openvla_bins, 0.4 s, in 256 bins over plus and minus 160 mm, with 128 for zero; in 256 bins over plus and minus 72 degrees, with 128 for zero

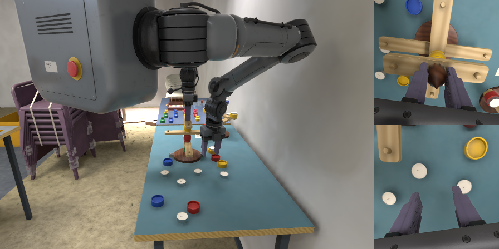R 100 117 929, -6 89 45, 95 -9 31, 50. L 3 -38 1080, -1 94 33, 0 -33 95, 29. Base. Camera 1336, 1 -95 -33

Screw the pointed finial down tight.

128 128 128 128 128 128 135 128 128 128 128 165 141 54 128 128 128
